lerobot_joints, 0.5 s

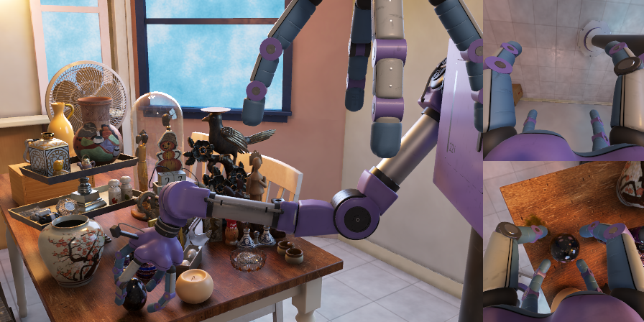R joints 32 -8 66 19 -86 140, 776 -167 53, 43 4 -90, -33 -92 -20, 92, tips 0 -56 179, 55 0 179, 0 55 179, -55 0 179. L joints 24 145 123 -65 104 -104, 329 363 593, 0 0 -100, 0 -100 0, 195, tips 0 110 179, 110 0 179, 0 -110 179, -110 0 179. Camera 393 825 666, 12 -96 -26, -99 -12 0
{"right_j1.pos": 31.7, "right_j2.pos": -8.2, "right_j3.pos": 66.1, "right_j4.pos": 18.9, "right_j5.pos": -85.8, "right_j6.pos": 140.3, "right_grip.pos": 47, "right_thumb_x.pos": 0.0, "right_thumb_y.pos": -55.8, "right_thumb_z.pos": 179.1, "right_index_x.pos": 55.4, "right_index_y.pos": 0.0, "right_index_z.pos": 179.1, "right_middle_x.pos": 0.0, "right_middle_y.pos": 55.4, "right_middle_z.pos": 179.1, "right_ring_x.pos": -55.5, "right_ring_y.pos": 0.0, "right_ring_z.pos": 179.1, "left_j1.pos": 24.2, "left_j2.pos": 144.8, "left_j3.pos": 123.2, "left_j4.pos": -64.6, "left_j5.pos": 104.3, "left_j6.pos": -104.3, "left_grip.pos": 100, "left_thumb_x.pos": 0.0, "left_thumb_y.pos": 109.8, "left_thumb_z.pos": 178.8, "left_index_x.pos": 109.9, "left_index_y.pos": 0.0, "left_index_z.pos": 178.8, "left_middle_x.pos": 0.0, "left_middle_y.pos": -109.9, "left_middle_z.pos": 178.8, "left_ring_x.pos": -109.9, "left_ring_y.pos": 0.0, "left_ring_z.pos": 178.8}

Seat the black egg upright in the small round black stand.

{"right_j1.pos": 32.0, "right_j2.pos": -8.1, "right_j3.pos": 64.6, "right_j4.pos": 18.2, "right_j5.pos": -83.8, "right_j6.pos": 139.7, "right_grip.pos": 45, "right_thumb_x.pos": 0.0, "right_thumb_y.pos": -52.8, "right_thumb_z.pos": 179.1, "right_index_x.pos": 52.6, "right_index_y.pos": 0.0, "right_index_z.pos": 179.1, "right_middle_x.pos": 0.0, "right_middle_y.pos": 52.6, "right_middle_z.pos": 179.1, "right_ring_x.pos": -52.6, "right_ring_y.pos": 0.0, "right_ring_z.pos": 179.1, "left_j1.pos": 24.2, "left_j2.pos": 144.8, "left_j3.pos": 123.2, "left_j4.pos": -64.6, "left_j5.pos": 104.3, "left_j6.pos": -104.3, "left_grip.pos": 100, "left_thumb_x.pos": 0.0, "left_thumb_y.pos": 109.8, "left_thumb_z.pos": 178.8, "left_index_x.pos": 109.9, "left_index_y.pos": 0.0, "left_index_z.pos": 178.8, "left_middle_x.pos": 0.0, "left_middle_y.pos": -109.9, "left_middle_z.pos": 178.8, "left_ring_x.pos": -109.9, "left_ring_y.pos": 0.0, "left_ring_z.pos": 178.8}
